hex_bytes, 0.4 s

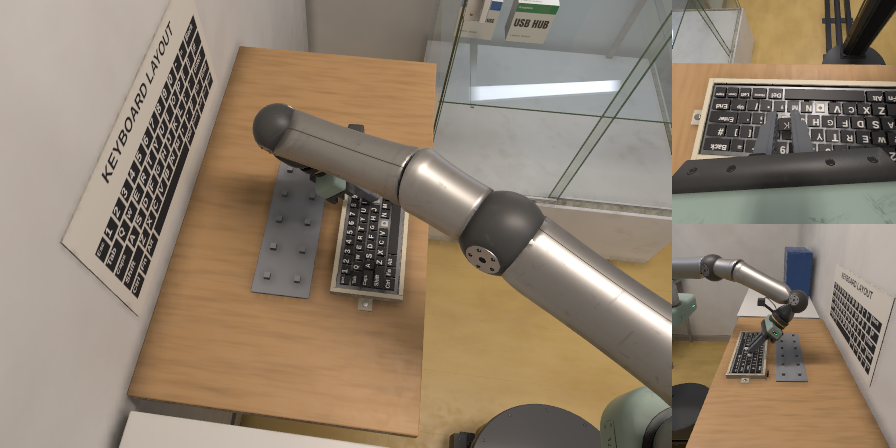R 58 756 499, 67 74 0, -1 0 -100, 15. Base. Camera 1652, -1 87 49, 100 1 0

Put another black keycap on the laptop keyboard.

83F8068657117FA8EDFFF800800800
